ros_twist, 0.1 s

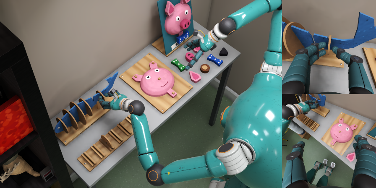R 430 -154 285, 53 40 -75, 37 -90 -22, 126, tips 0 -75 146, 12 74 147, -12 74 147. L 726 123 116, 85 -21 -49, -24 -97 0, 15, tips 0 17 145, 12 -16 147, -12 -15 146. Base. Camera 77 1021 1778, 25 -50 -83, -89 -46 0

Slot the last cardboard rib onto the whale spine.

right_twist: {linear: {x: 0.000, y: 0.000, z: 0.000}, angular: {x: 0.00, y: 0.00, z: 0.00}}
right_gripper: {position: 0.126}
right_thumb: {thumb_x: 0.000, thumb_y: 0.000, thumb_z: 0.000}
right_index: {index_x: 0.000, index_y: 0.000, index_z: 0.000}
right_middle: {middle_x: 0.000, middle_y: 0.000, middle_z: 0.000}
left_twist: {linear: {x: -0.118, y: 0.076, z: 0.047}, angular: {x: 0.00, y: 0.08, z: 0.00}}
left_gripper: {position: 0.015}
left_thumb: {thumb_x: 0.000, thumb_y: 0.000, thumb_z: 0.000}
left_index: {index_x: 0.000, index_y: 0.000, index_z: 0.000}
left_middle: {middle_x: 0.000, middle_y: 0.000, middle_z: 0.000}
cmd_vel: {linear: {x: 0.000, y: 0.000}, angular: {z: 0.00}}
